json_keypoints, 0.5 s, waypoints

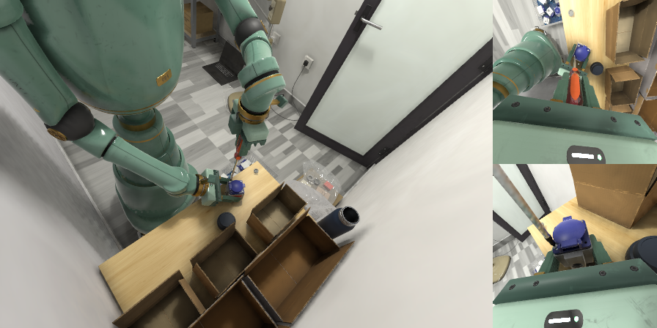R 441 -53 769, 74 53 -41, 57 -82 -1, 51. L 416 -45 996, 0 -1 -100, 72 -69 0, 23. Base. Camera 504 -407 1461, -9 57 -82, 88 43 20
{"right": {"points": [351.7, -116.0, 818.2, 420.5, -23.7, 769.1, 461.4, -82.0, 768.4]}, "left": {"points": [416.3, -44.5, 1116.1, 431.2, -60.1, 996.2, 400.4, -30.7, 996.1]}, "base": [0.0, 0.0, 0.000]}

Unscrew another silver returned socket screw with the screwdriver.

{"right": {"points": [351.3, -115.8, 817.0, 423.3, -27.8, 767.7, 458.3, -78.4, 767.0]}, "left": {"points": [418.3, -48.2, 1120.3, 416.2, -58.4, 1000.3, 419.4, -38.7, 1000.2]}}
